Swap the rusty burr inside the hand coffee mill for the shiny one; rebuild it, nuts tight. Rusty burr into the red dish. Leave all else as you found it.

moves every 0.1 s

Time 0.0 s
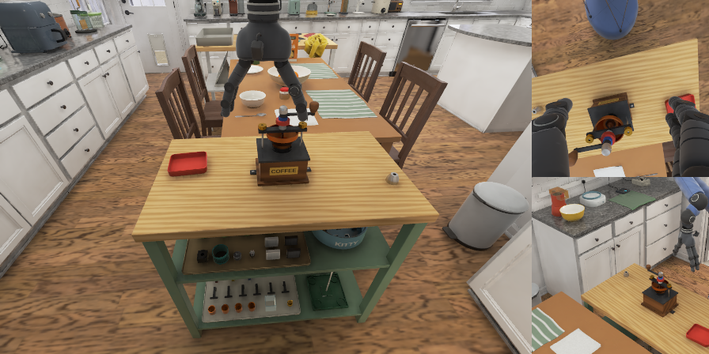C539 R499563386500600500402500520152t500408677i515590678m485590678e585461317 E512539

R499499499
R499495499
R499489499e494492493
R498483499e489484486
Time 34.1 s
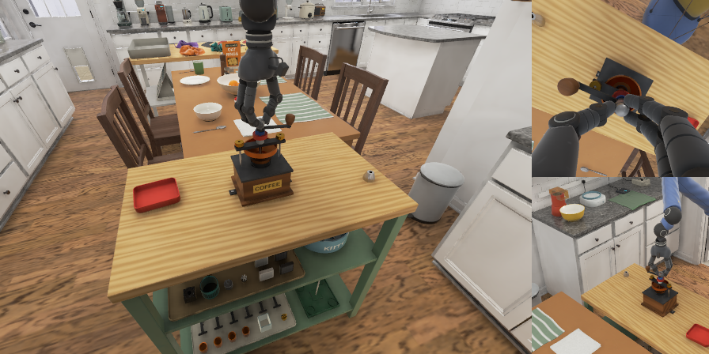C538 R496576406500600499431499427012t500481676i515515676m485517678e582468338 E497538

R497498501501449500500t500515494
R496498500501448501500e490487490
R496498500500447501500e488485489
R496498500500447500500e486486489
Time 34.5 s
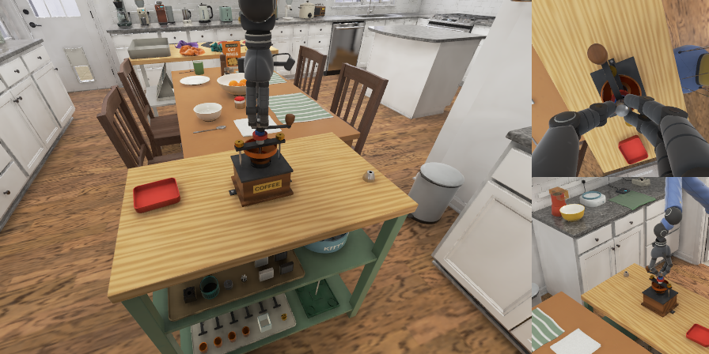C538 R496576406500600499501499400012t500482676i515515677m485517678e577462334 E497538

R496498500501447500500e487487489
R496498499501447500500e487487488
R496498498500447501500t500513495i500490496m500486495e486487487
R496498498500448501500
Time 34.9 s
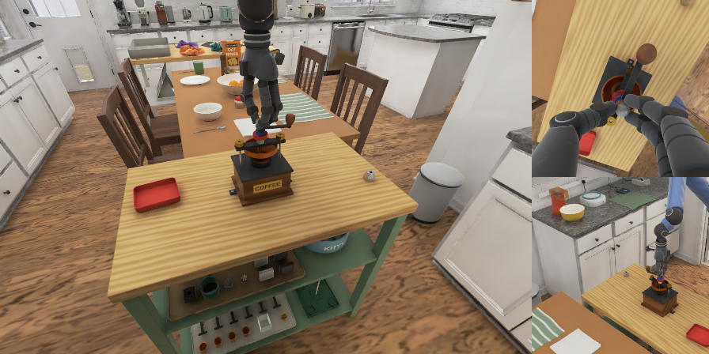C538 R495575406500600499571499430012t500482676i515516677m485518678e571455328 E497538

R497497498500448501500
R497498498500448500500
R497498498500447500500
R498498497500447501500e483487486
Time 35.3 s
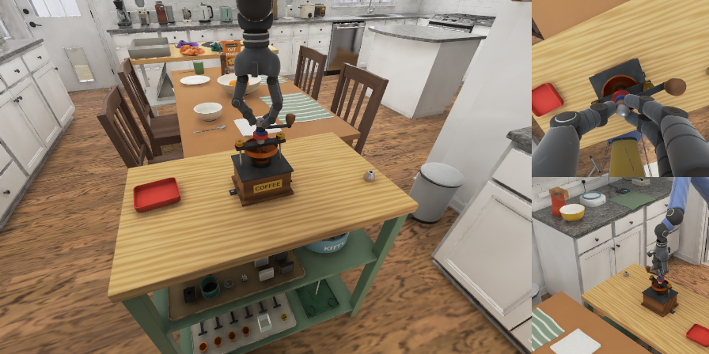C538 R495575406501600499600499500012t500482676i515515677m485518678e565450322 E497538

R499498497500448501500
R499498498500448501500
R499498498500449501500e488494492
R499498498500451501500e496498497
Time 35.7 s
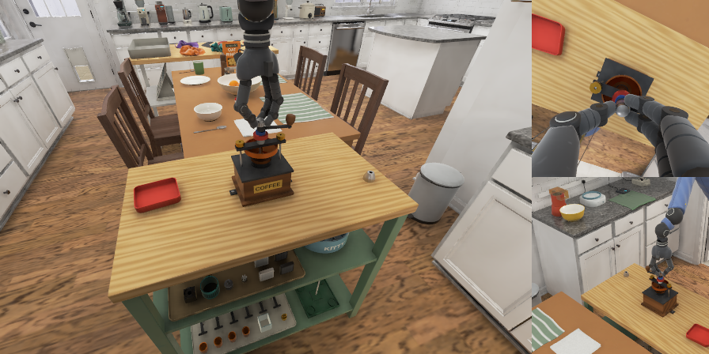C538 R495575405500600500572500569012t500482676i515515676m485518678e558445315 E497538

R499498498500461500500e502502502
R499497499500480500500
R499496499e507504506
R499495499e509505507
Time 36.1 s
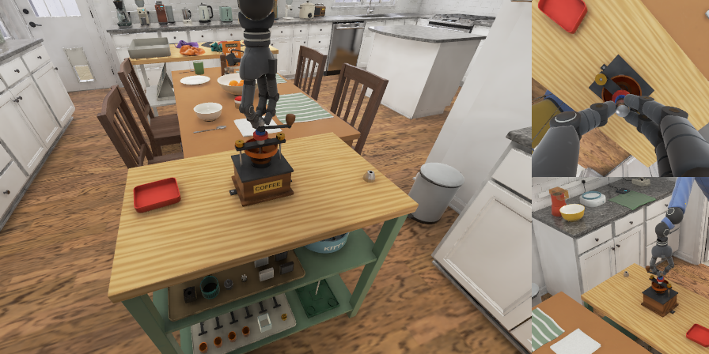C538 R495574405500600500551500586012t500482676i515515676m485518678e559445316 E497538

R499495499t500511495i500492497m500487495e507505506
R499497499500500500500t500508497i500495498m500489496e503503504
Re500502503
hold
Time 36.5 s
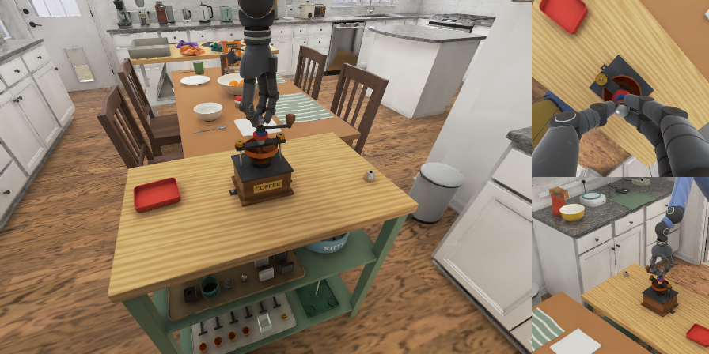C538 R495574405500600500551500586012t500481676i515515676m485518678e561446316 E497538

hold
hold
R499492499e505503505
R498486498501502500500e511505507
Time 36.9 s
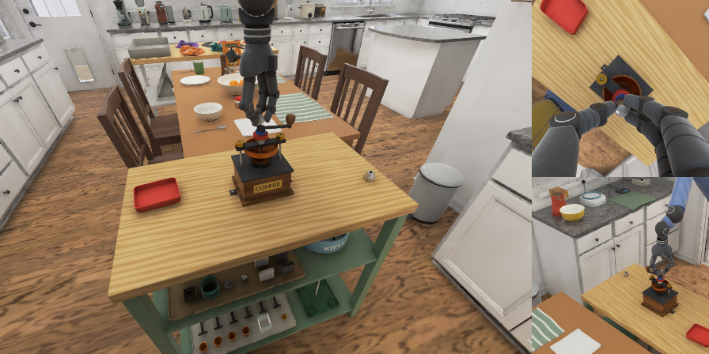C538 R495572405500600500551500586012t500481676i515515676m485518678e562446317 E497538

R496487495501508500500e514508510
R493492492500516500500t500509496i500494498e516514516
R487499487500528500500t500511495i500493497m500488495e525527530
R483506482500539499500t500514494i500491496m500486494e529538541
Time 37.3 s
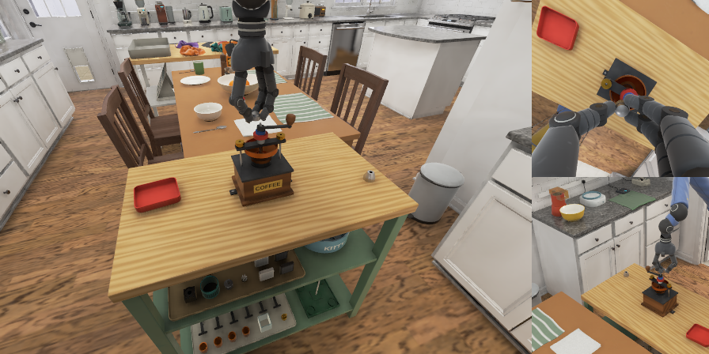C538 R491570401499600501576500565012t500482676i515515676m485517678e571451323 E497538

R483511480499543499500e520534536
R482514479499542500500e509524525
R481516478500542500500i500492497
R482520478500542499500
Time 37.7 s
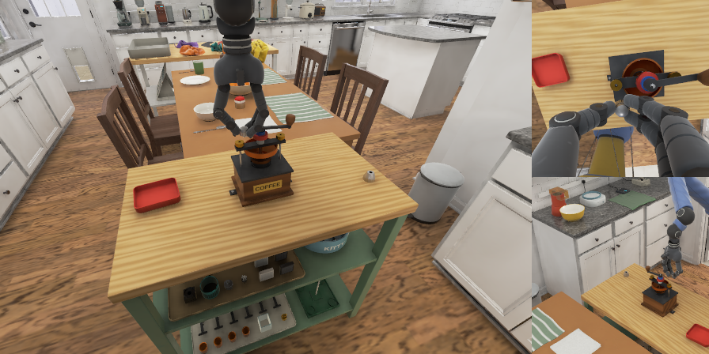C538 R485576394500600500599500515012t500482676i515514676m485517677e577463335 E497538

R483523480500542499500
R483527481499542500500
R484529482500541500500e499527522
R484534481500541500500e496528522
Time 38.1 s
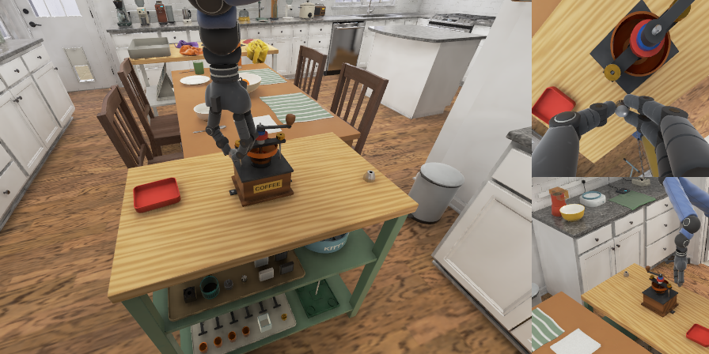C538 R477589385500600500586500448012t500482676i515514676m485517677e577473344 E497538

R483539481500540500500e494531524
R484545482500537500500
R487549485500532500500
R490551487500526500500
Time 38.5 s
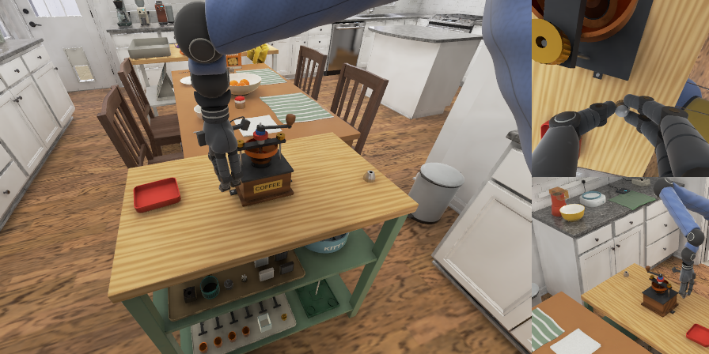C538 R472610378500600500549500413012t500482676i515514676m485517677e573487354 E497538

R493550491500518500500e492535521
R495545494500511500500e493531517
R497534496500506500500e496524512
R499523497e498516508
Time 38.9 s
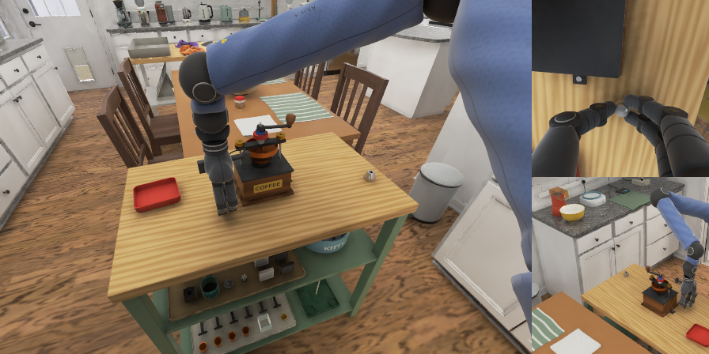C538 R470627376500600499535499406012t500482676i515514676m485517677e570500361 E497538

R499512499
R499505499t500509497i500495499m500489496
Rt500508497i500496499m500490496
Rt500509497i500495498m500489496
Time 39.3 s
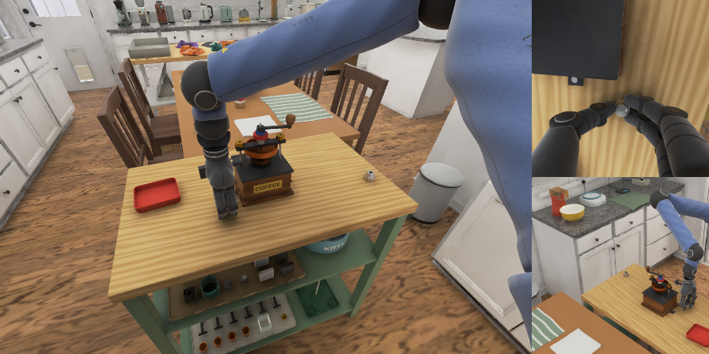C538 R470630376500600499535499406012t500481676i515515677m485517678e569502363 E497538

Rt500508497i500495498m500490496
Rt500509497i500494498m500489496
R499499499501500500500t500505498i500497499m500494498
R499498499t500501500i500499500m500499500
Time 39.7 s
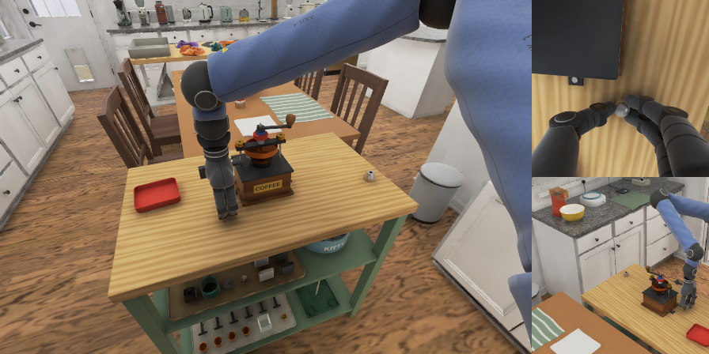C538 R470630376500600500535500406013t500481676i515515677m485518678e569502363 E497538

Rt500499500i500501500m500501500
R499497499t500498500i500503500m500503500
R500494499t500497500i500504500m500504500
R500489499t500493500i500509501m500507500
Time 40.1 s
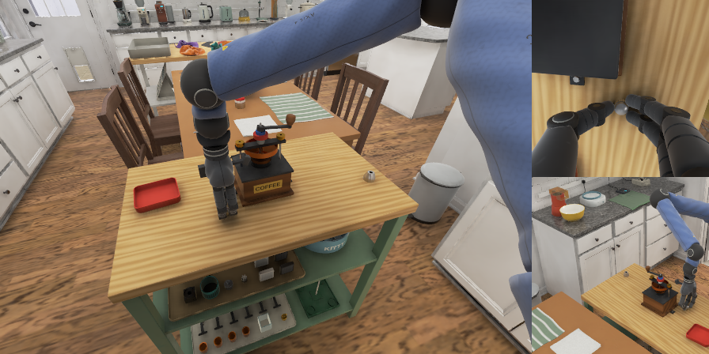C538 R470629376500600500535500406020t500478676i515518677m485521678e570502362 E497538

R500480500500501500500t500488500i500514501m500512500
R500469500500502500500
R501459501500504500500
R503450503500508499500i500504500e508474485
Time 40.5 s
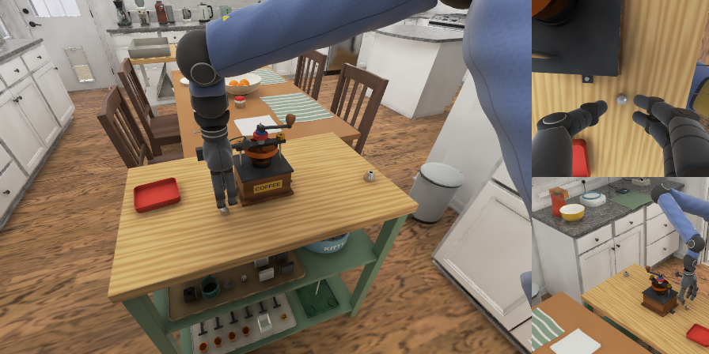C538 R471614377500600500530500405042t500467676i515531678m485532678e572495359 E497538

R507447505500514499500e508471482
R510447508500521499500e507463476
R515448512499528499500e508465476
R519450515499535498500e511475481
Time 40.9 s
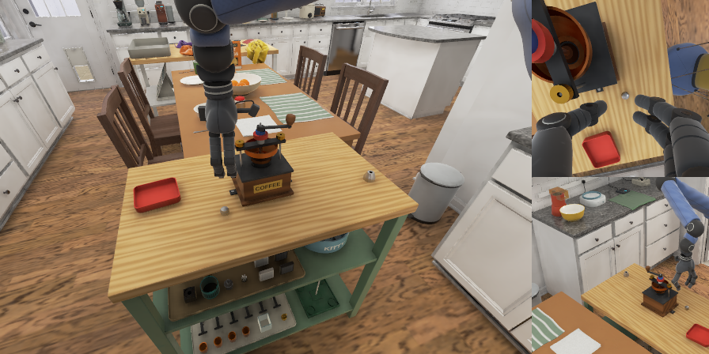C538 R476592381501600500496500400044t500467676i515533678m485532678e576480349 E497538

R523455518499541498500e510475480
R525460520499545498500e506470476
R526463520499547498500e504472476
R527468520499548498500e505478479
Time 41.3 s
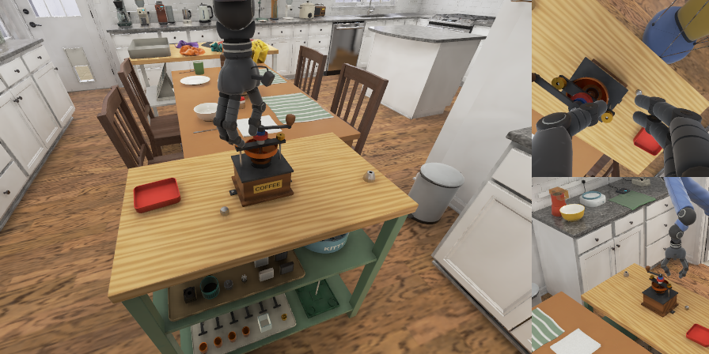C538 R488575390501600497434498425044t500466676i515533678m485532678e581469339 E497538

R528472521499550498500e508487486
R528476522499550499500e509491489
R528480522499550499500e512496493
R528483521498551499500e512497493
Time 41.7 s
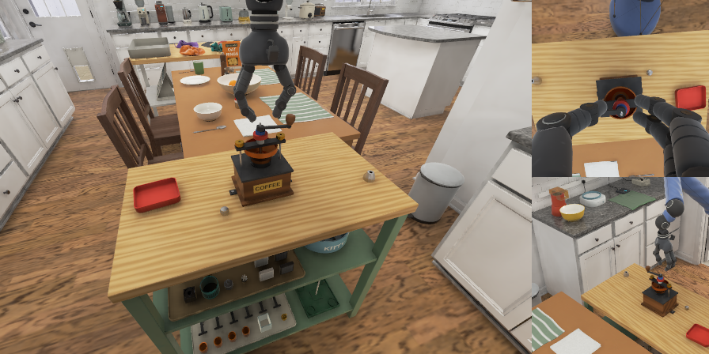C538 R500566400498600494401498490044t500466676i515533678m485532678e586464333 E497538

R528487520498550500500e517504499
R528490520499550500500e524513505
R528494520499549500500e524513504
R526500519499545500500e520509501
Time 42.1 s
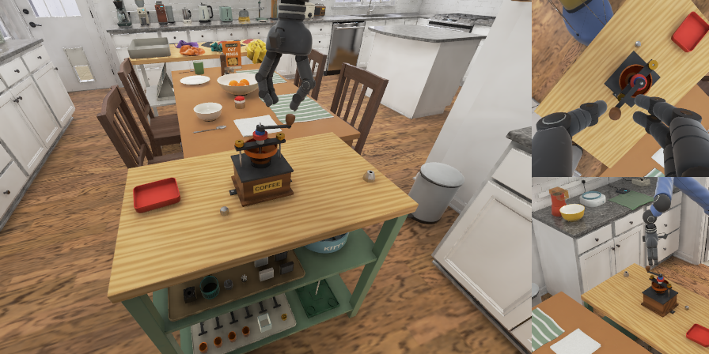C538 R512563409493600494420498560044t500466676i515533678m485532678e595467333 E497538

R520504514500537500500e518510502
R512508508500525500500e516513505
R506510504500513500500
R502508501501505500500
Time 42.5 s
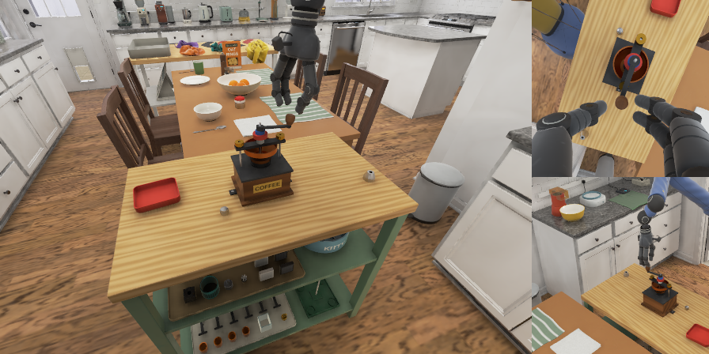C538 R518567413491599496443498582044t500466676i515533678m485532678e601470334 E497538

R499504499
R499500499
hold
hold
R498501500499499501500
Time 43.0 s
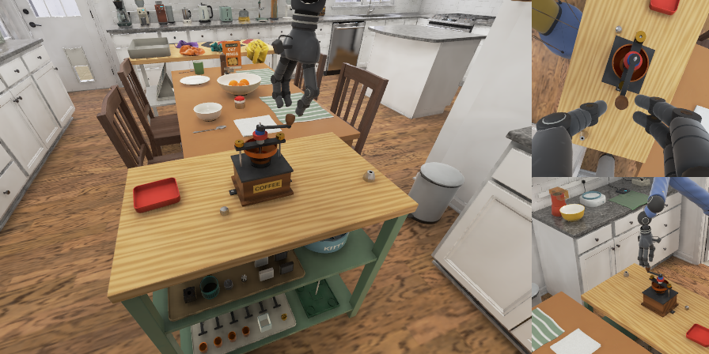C538 R518567413491600497443497582044t500466676i515533678m485532678e602471334 E497538

R498505500498498502500
R499511500498498501500
R499516500499498501500
R499516499
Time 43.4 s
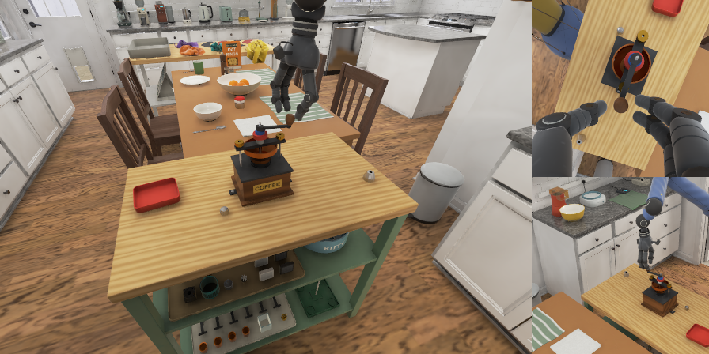C538 R517572413489599494441498581044t500466676i515533678m485532678e603475337 E497538

R499513498500500500500
R499507498
R499503499
R499501499
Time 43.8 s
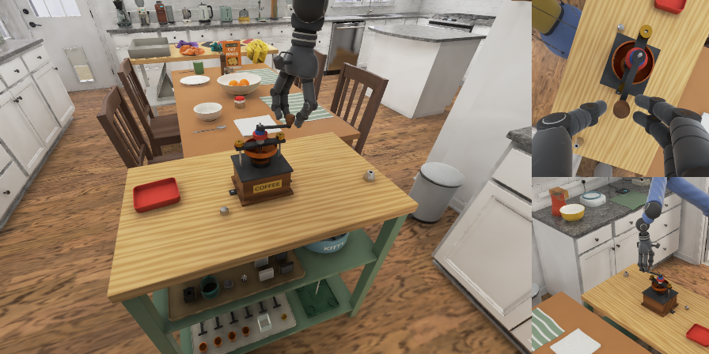C538 R517576413489599494441498581044t500466676i515533678m485532678e604477338 E497538

hold
hold
hold
Rt500508500i500492500m500492500
Rt500511500i500489500m500488500
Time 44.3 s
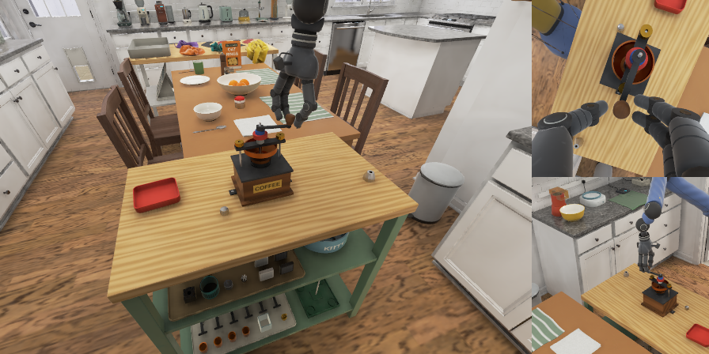C538 R517577413489599494441498581036t500470676i515529678m485529678e604477338 E497538

Rt500511500i500489500m500488500
Rt500511500i500489500m500489500
Rt500502499i500498499m500498499
Rt500508497i500495498m500494497
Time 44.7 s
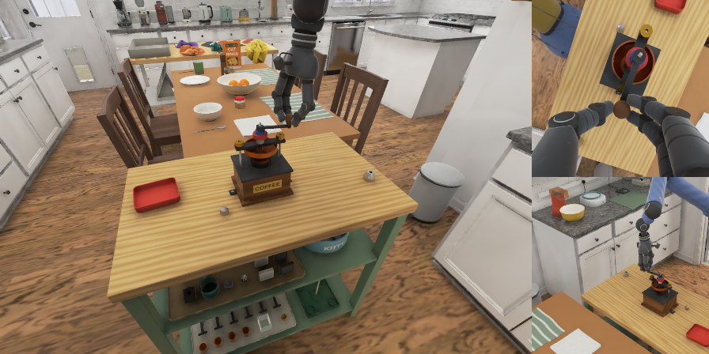C538 R517577413489599494441498581020t500478677i515520677m485521678e604477338 E497538

Rt500515493i500491496m500488495
Rt500512495i500493497m500490496
R498497499501500499500t500511496i500493498m500489497
R498495499502500497500e489492499
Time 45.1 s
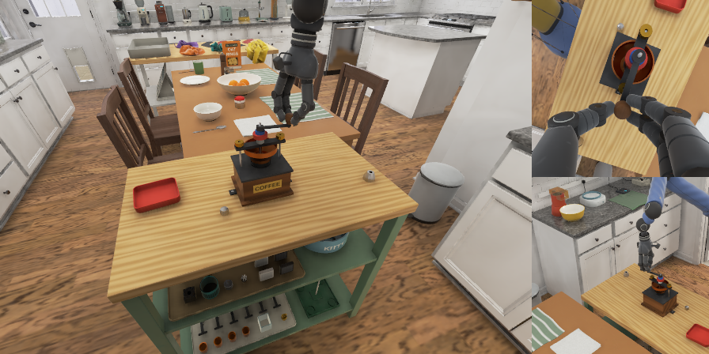C538 R517577413490599495441498581016t500480675i515519677m485520678e604477338 E497538

R497492498503500494500
R496490497503500493500m500489496
R497490497503500493500
R498489498502500495500t500512496i500493498m500488496
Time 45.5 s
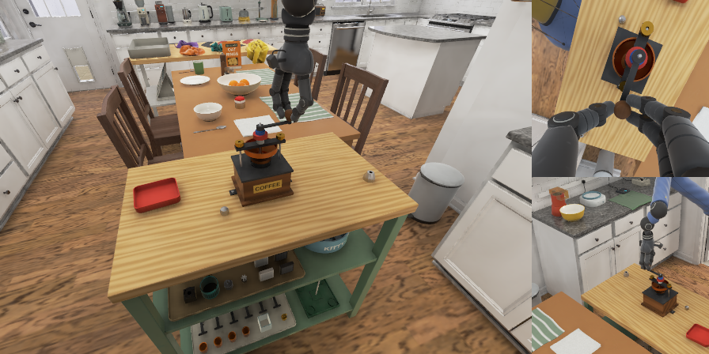C538 R517573413499600499441500581016t500480676i515518677m485520678e597471336 E497538

R498486499t500511496m500489496
R499483499501500499500
R500482499t500512495m500488496
R500483499t500514495i500491497m500487496
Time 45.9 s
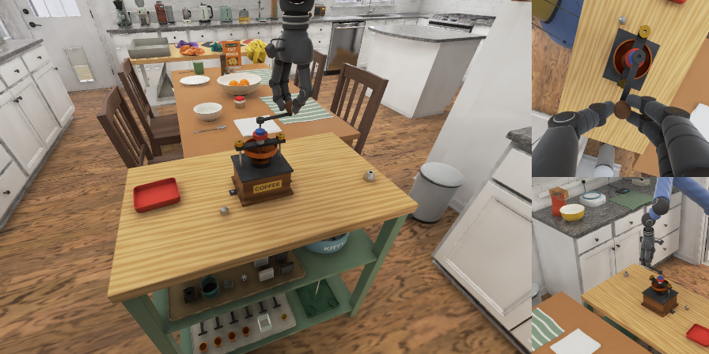C538 R517567413500600500441500581016t500480676i515518677m485520678e594468334 E497538

R504488500500497500500t500516493i500490496m500485494
R510495501500494500500i500489496
R518505503500491500500t500517493i500488496m500484494e509501497
R526516504500488500500
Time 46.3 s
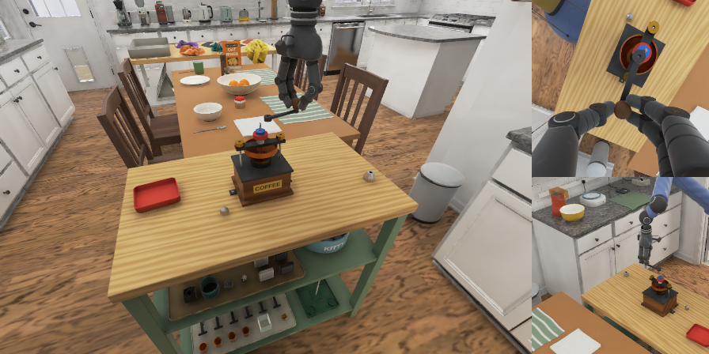C538 R523567414500600500433500574015t500481675i515518677m485520678e596466332 E497538

R530527505500485500500
R531535505500485500500
R528540505500486500500e520518507
R525543503500487500500e517518508
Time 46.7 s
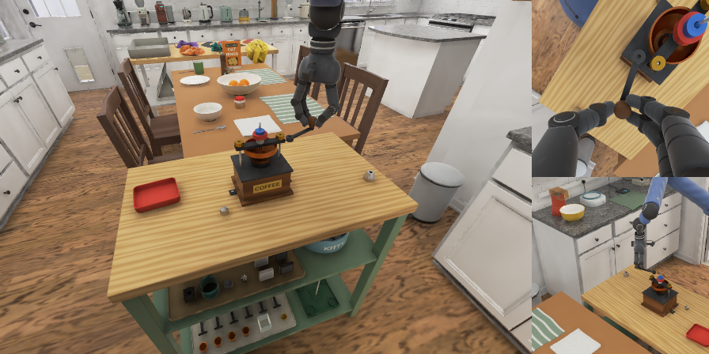C538 R536583417500600499418500558015t500481675i515518677m485520678e605472334 E497538

R521544503500489500500e518523511
R518546502501491500500e523536517
R515548502501493500500e522539518
R512549501500494500500t500514495i500490497m500485495e516536517
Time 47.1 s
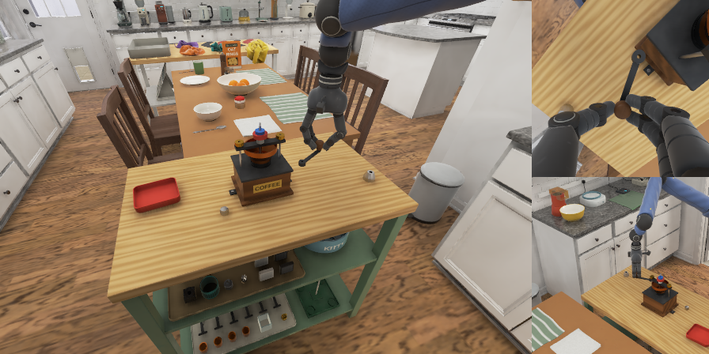C538 R543604418500600499412500547015t500481675i515518677m485520678e614485339 E497538

R508546500500496500500t500512496i500492498m500487496e515539518
R504543499501497500500t500514495i500491497m500486495e514539517
R502536499t500513495i500492497m500487495
R501527499
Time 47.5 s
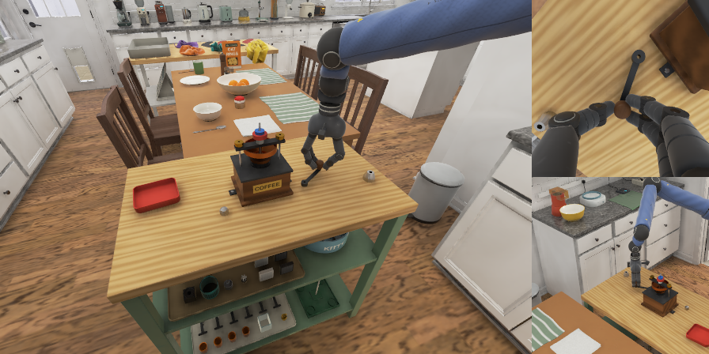C538 R545622419500600500410500543016t500480676i515518678m485520678e619499345 E497538

R500516499t500515494i500491496m500486495
R499508499t500513495i500492497m500487495
R499502499t500512496i500493498m500488496
R499500499
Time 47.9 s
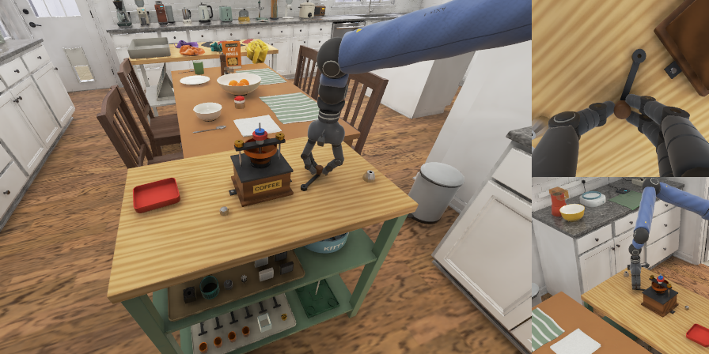C538 R546626419500600500410500543016t500480676i515518677m485520678e619502347 E497538

hold
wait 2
Rt500508497i500497499m500492497
Rt500491504i500512503m500511504
Rt500461508i500539507m500531506
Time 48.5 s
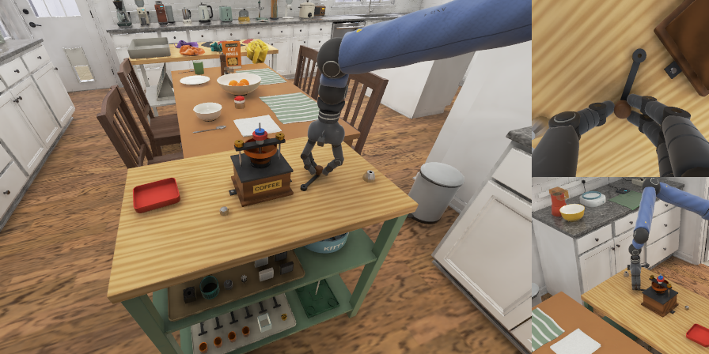C538 R546626419500600500410500543026t500476679i515524679m485525680e620502347 E497538

Rt500436502i500555504m500563501
Rt500442496i500550499m500557497
Ri500536495m500535495
Rt500486496i500520495m500516495
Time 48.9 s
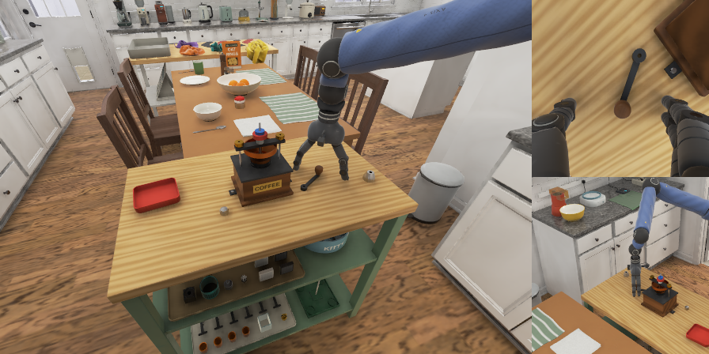C538 R546626419500600500410500543149t500412678i515583681m485585680e620502347 E497538

Rt500494498i500511496
Ri500505498
R499496499t500507499i500494499m500493499
R499491499t500511500i500489500m500488500
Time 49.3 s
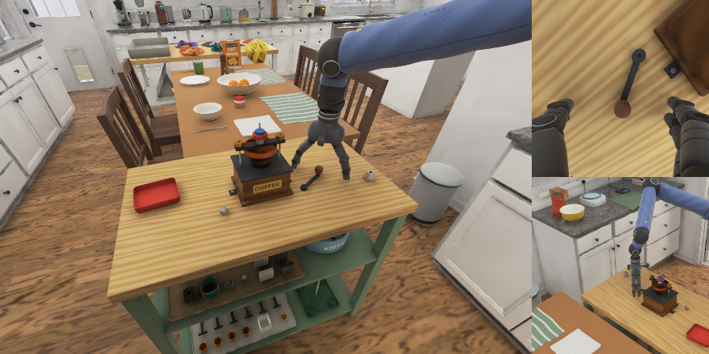C538 R546625419500600500410500543149t500413677i515585679m485584678e619502346 E497538

R498482499t500511500i500489500m500489500
R497473498t500509499i500490499m500489499e496487495
R494464498500502500500t500507500i500490500m500489500e493482494
R489459496500506499500t500506500i500489500m500489500e491482494
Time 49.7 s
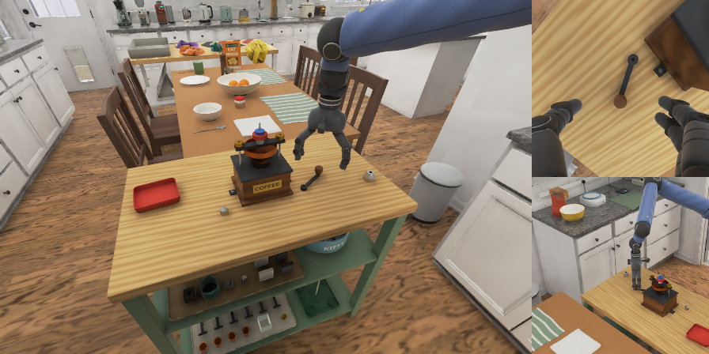C538 R544614418500600500411500545122t500425677i515571678m485569678e619496344 E497538

R483458495500509499500t500506500i500489500m500488500e489484496
R477461493499511500500t500507500i500489500m500488500e486486498
R473464493499513500500t500508500i500489500m500488500e484487500
R471469492500514500500t500508500i500489500m500488500e482489502
